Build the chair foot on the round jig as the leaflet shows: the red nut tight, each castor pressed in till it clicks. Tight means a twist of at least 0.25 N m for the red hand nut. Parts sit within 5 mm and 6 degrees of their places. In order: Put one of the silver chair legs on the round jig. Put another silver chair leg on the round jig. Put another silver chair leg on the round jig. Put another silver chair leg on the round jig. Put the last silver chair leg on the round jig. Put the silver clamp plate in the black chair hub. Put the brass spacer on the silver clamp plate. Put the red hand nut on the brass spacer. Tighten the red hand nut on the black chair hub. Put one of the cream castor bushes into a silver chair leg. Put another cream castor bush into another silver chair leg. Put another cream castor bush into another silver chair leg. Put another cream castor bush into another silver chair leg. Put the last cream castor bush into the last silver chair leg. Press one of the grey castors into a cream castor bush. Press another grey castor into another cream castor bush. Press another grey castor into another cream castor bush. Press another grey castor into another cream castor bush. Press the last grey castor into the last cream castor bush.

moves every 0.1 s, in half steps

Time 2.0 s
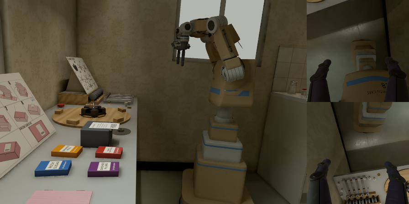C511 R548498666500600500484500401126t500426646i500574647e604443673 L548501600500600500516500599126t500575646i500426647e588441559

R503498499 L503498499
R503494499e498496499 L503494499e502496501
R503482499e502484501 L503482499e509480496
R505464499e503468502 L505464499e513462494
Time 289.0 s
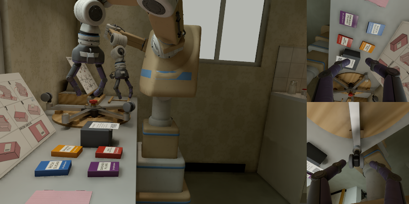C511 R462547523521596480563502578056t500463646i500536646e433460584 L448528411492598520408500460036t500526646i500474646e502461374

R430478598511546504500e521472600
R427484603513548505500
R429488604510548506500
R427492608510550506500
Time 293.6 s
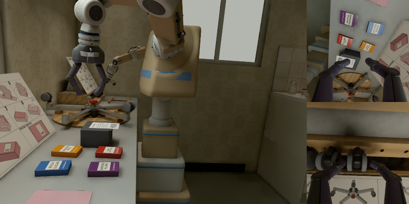C511 R389569675450587496508500400055t500464646i500535646e468486647 L448527412492598520408500460036t500526646i500474646e502461374

Rt500505500i500495500
Rt500505500i500495500
Rt500501500i500499500
Rt500514497i500480495
Rt500527490i500462484
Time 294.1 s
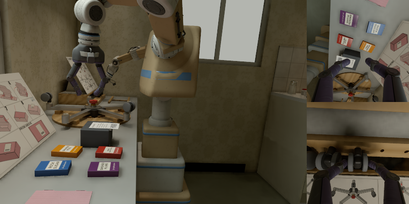C511 R389569675450587496508500400046t500469646i500531646e468486647 L448527412492598520408500460036t500526646i500474646e502461374

Rt500536484i500451474
Ri500452475
hold
Rt500534486
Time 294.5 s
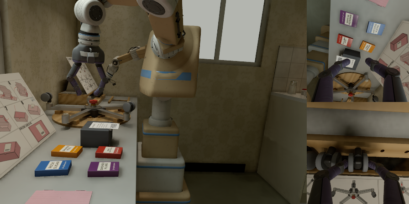C511 R389569675450587496508500400043t500471645i500530646e468486647 L448527412492598520408500460036t500526646i500474646e502461374

Rt500533486i500452476
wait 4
R504494498
hold
hold
hold
R502462497
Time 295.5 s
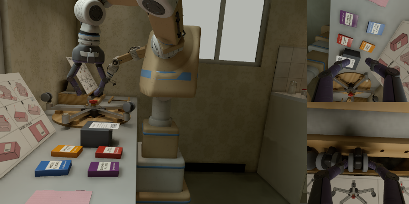C511 R389569675450587496508500400043t500471645i500530646e468486647 L448527412492598520408500460036t500526646i500474646e502461374

R502430489
R504418456500492500500t500532487i500453477
R506428421500482500500
R508442394500478500500
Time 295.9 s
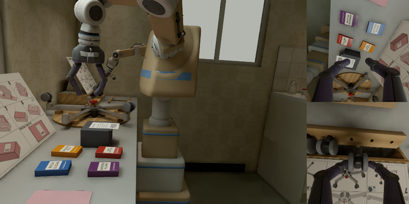C511 R390555667450587494513500401043t500471645i500530646e474480651 L448527412492598520408500460036t500526646i500474646e502461374

R508456382497476501500
R508468378497476501500
R508474373498474499500e501488498
R507478375498474499500e490486497
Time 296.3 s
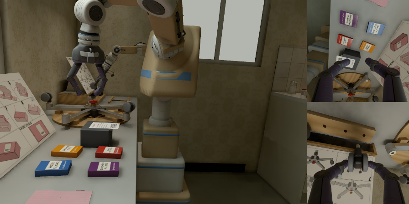C511 R391548642452586485529500404043t500471645i500530646e479478652 L448527412492598520408500460036t500526646i500474646e501461374

R506482372497474501500e482488492
R507486375497476501500
R509486376498476499500
R510488374498474499500
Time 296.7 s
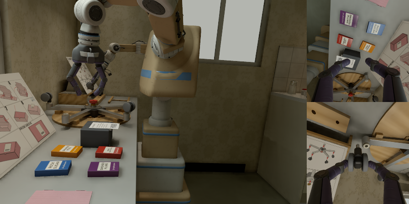C511 R392545616455586477546500411043t500471645i500530646e474476650 L448527412492598520408500460036t500526646i500474646e501461374

R507488371497474501500
R507490375496476500500e448484470
R507490375498474499500e440480461
R507490375498474499500e436482454
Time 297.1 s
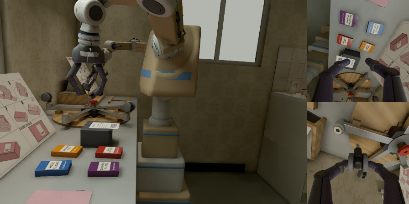C511 R393543588460586468561499421043t500471645i500530646e463472644 L448527412492598520408500460036t500526646i500474646e502461374

R508494378497476501500e438484448
R507494375497476501500
R508494378497476501500
R507494375497476501500
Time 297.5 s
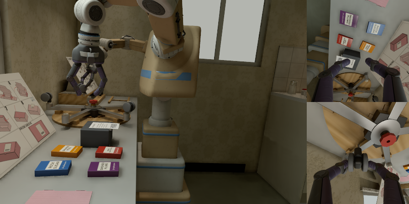C511 R395543561467586461574498433043t500471645i500530646e450469632 L448527412492598520408500460036t500526646i500474646e502461374

R507498379498476499500
R507498379498476499500
R506500377497476501500e451498409
R507500379497476501500e458496404
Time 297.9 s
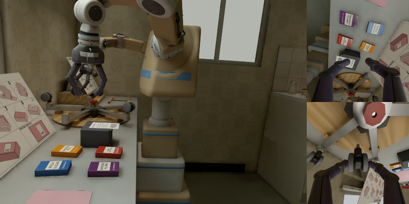C511 R396543535475586455585497447043t500471645i500530646e438469614 L448528412492598520408500460036t500526646i500474646e502461374

R508502378497476501500
R508504378497476501500
R507506379497476501500
R506508381499476502500
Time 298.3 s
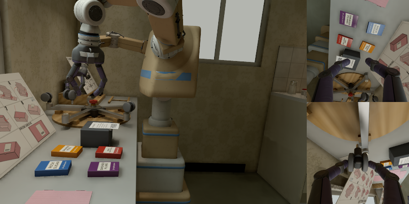C511 R397545508484585450593496463043t500471645i500530646e432470592 L448528412492598520408500460036t500526646i500474646e502461374

R505512390499478502500
R504516412497484501500
R503518442497488501500
R502510473
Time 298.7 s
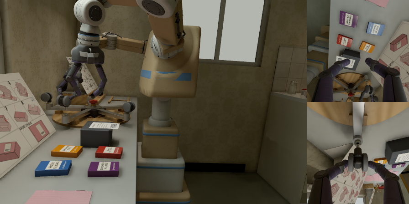C511 R398548489491585448597495476043t500471645i500530646e431474573 L448528411492598520408500460036t500526646i500474646e502461374

R500502496
hold
hold
hold
hold
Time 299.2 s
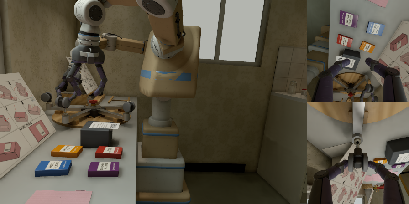C511 R398549488491585448597496476043t500471645i500530646e432475571 L448528412492598520408500460036t500526646i500474646e502461374

R502498504
R502498508
hold
hold
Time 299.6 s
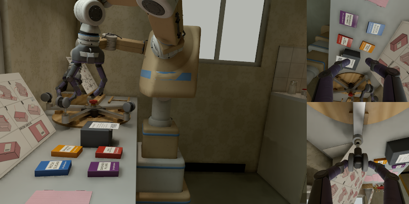C511 R398549488491585448597496476043t500471645i500530646e431475572 L448528412492598520408500460036t500526646i500474646e502461374

R503498502
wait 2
R502502504497500501500
R504508505496500502500
R502514504
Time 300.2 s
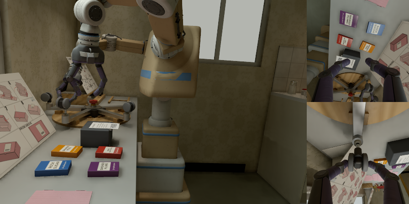C511 R398551489490584446597496476043t500471645i500530646e431476573 L448528412492598520408500460036t500526646i500474646e502461374

R502514504
hold
hold
R503500502
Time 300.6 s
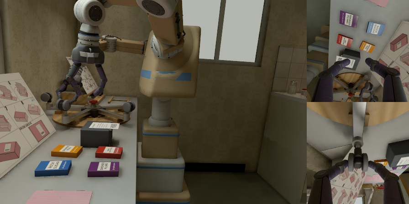C511 R398553489490584447597496476043t500471645i500530646e431477573 L448528412492598520408500460036t500526646i500474646e502461374

R501510503
R501522503
R503526502
R503524502
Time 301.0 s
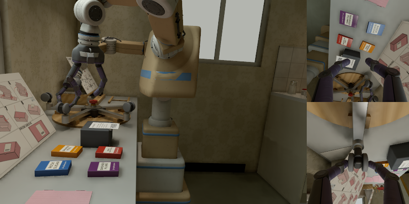C511 R398557488490584446597497476043t500471645i500530646e431480573 L448528412492598520408500460036t500526646i500474646e502461374

R504522505
R504526505
Rt500533486
hold
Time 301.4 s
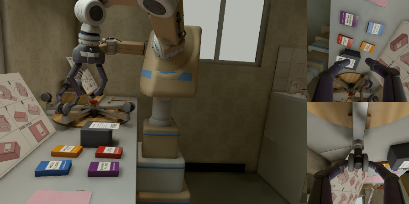C511 R398557488490583445597497477043t500471645i500531646e431481573 L448528412492598520408500460036t500526646i500474646e501461374

R502510504t500533486i500451476
R504498505e503490495
R505492503t500534485i500450474
R505488503
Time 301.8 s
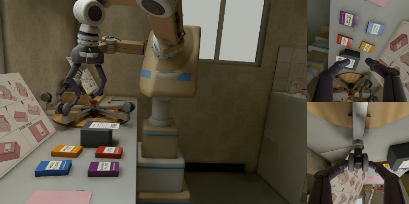C511 R398557488490584447597496476043t500471645i500530646e431479573 L448528411492598520408500460036t500526646i500474646e501461374

hold
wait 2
R502490504
Rt500526490i500461484
R501494503t500509498i500485497
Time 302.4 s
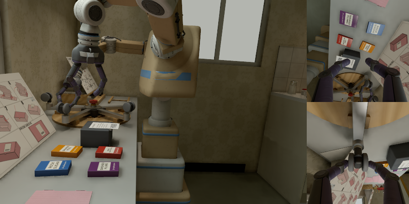C511 R398557488490584447597496477043t500471645i500531646e431479573 L448528412492598520408500460036t500526646i500474646e502461374

R501498503t500499500i500501500
Rt500497500i500503500
Rt500495500i500504500
Rt500494500i500504500
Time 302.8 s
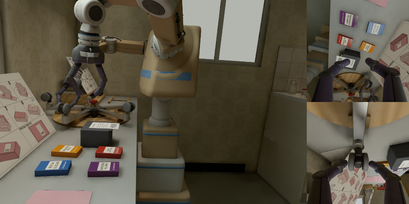C511 R398557488490584446597496477052t500466645i500535646e431479573 L448528412492598520408500460036t500526646i500474646e502461374

hold
Ri500501500
hold
R505498503t500500501
hold
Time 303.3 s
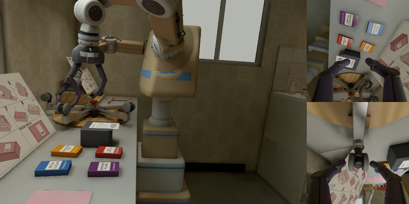C511 R398557489490584446597496476057t500463646i500537646e431479573 L448528412492598520408500460036t500526646i500474646e502461374

hold
R503498502
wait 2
R502464504
R502438504
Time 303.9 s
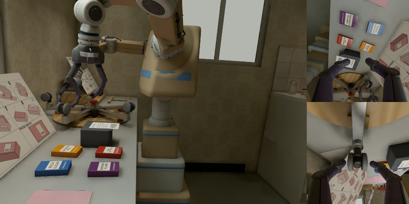C511 R398554488490584446597496476057t500463646i500537646e431478573 L448528412492598520408500460036t500526646i500474646e502461374

R502450504
hold
hold
hold
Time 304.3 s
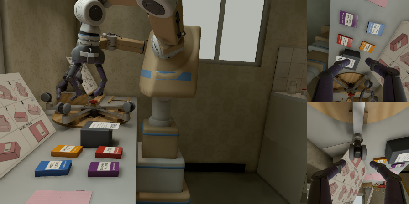C511 R398548489490584446597496476057t500463646i500537646e431474574 L448528412492598520408500460036t500526646i500474646e502461374

hold
hold
B500493500
B500480500
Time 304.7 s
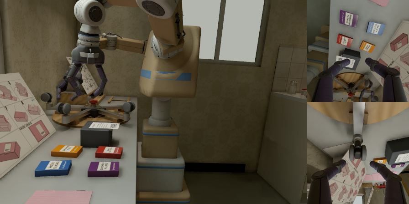C511 R398549490490584447597497476057t500463646i500537646e431474575 L448528413492598520408500460036t500526646i500474646e502461375

B500467500
B499455500
B499445500
B500438500
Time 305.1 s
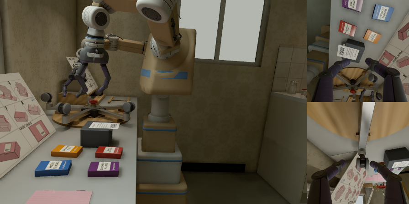C511 R397548511490584446597497476057t500463646i500537646e430474593 L447528434492598520408500460036t500526646i500474646e500460393

B500436500
B499438500
B499443499
B499449499
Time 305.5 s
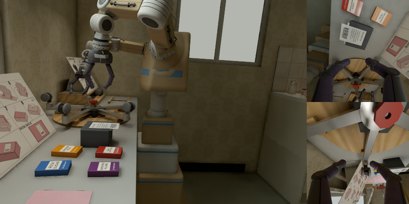C511 R396548536490584446597496476057t500463646i500537646e429474618 L446528459492598520408500460036t500526646i500474646e499461419

B500460500
B500473500
B500487500
hold
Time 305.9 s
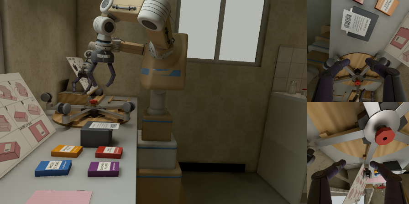C511 R395548546490584446597496476057t500463646i500537646e428474630 L445527469492598519408500460036t500526646i500474646e498461431

hold
hold
hold
hold
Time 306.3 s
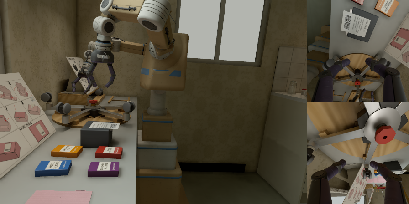C511 R395548545490584446597496476057t500463646i500537646e428474630 L445528468492598520408500460036t500526646i500474646e498461431

hold
hold
R501484531502506497500
R499470566506514494500
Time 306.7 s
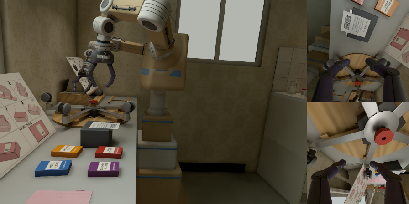C511 R395547549490585448596495473057t500463646i500537646e428473632 L445528468492598520408500460036t500526646i500474646e498461431

R497468602508522491500
R498476619509526489500
R497484630509528489500
R496486631509530489500e517480583
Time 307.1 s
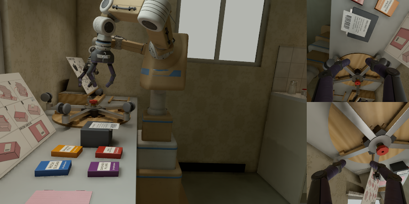C511 R394543574486588455589491455057t500463646i500537646e429469650 L445528468492598520408500460036t500526646i500474646e498461431

R496490631511530488500e521480579
R496492631510530490500e524486574
R496496631510530490500e528488572
R497498634509530492500
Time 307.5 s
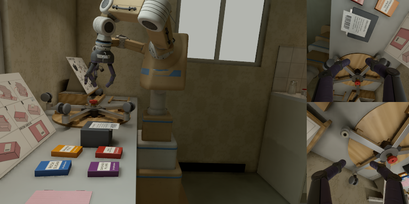C511 R392542601483592465576489436057t500463646i500537646e435465668 L445528468492598520408500460036t500526646i500474646e499461430

R497500634509530492500
R497502634509530492500
R495502629508530493500
R495502629509532496500
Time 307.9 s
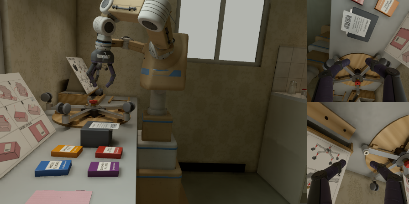C511 R391542629481595474559490420057t500463646i500537646e443466682 L445528468492598520408500460036t500526646i500474646e499461430

R496506631509532496500
R498510632509532496500e536502542
R495512629508532498500e533504535
R495512629507532500500e530508531
